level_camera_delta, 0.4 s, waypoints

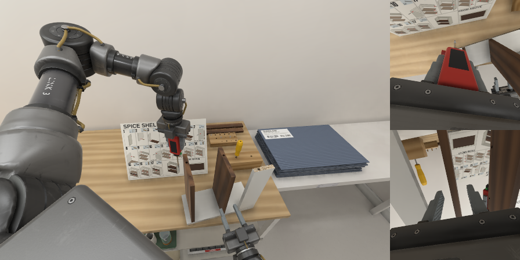R 128 638 257, -26 3 96, -96 6 -26, 45. L -75 478 445, 0 100 1, 95 0 -31, 42. Base. Head 32 42. Camera 773, 0 67 74, 100 0 0

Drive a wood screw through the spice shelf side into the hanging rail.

R502515509501503507500 L501499500500500500491 B500500500
